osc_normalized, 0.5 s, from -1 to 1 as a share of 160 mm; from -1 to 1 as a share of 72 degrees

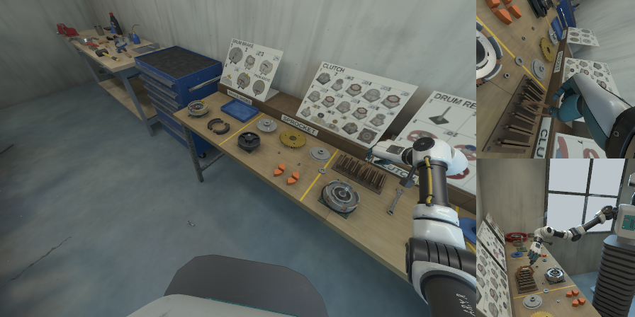R 611 -476 140, 43 -21 -88, 63 77 12, 5, tips 15 32 124, 15 62 126, 6 44 74, -10 40 66, -21 39 59. Base. Camera 71 6 678, 65 10 -75, 15 -99 0

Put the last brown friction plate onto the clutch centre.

[0.050, -0.043, -0.126, 0.021, -0.014, 0.000, 1.00, 0.000, 0.049, 0.000, 0.004, -0.055, 0.003, 0.000, 0.000, 0.000, 0.000, 0.000, 0.000, 0.000, 0.000, 0.000, 0.000, 0.000, 0.000]
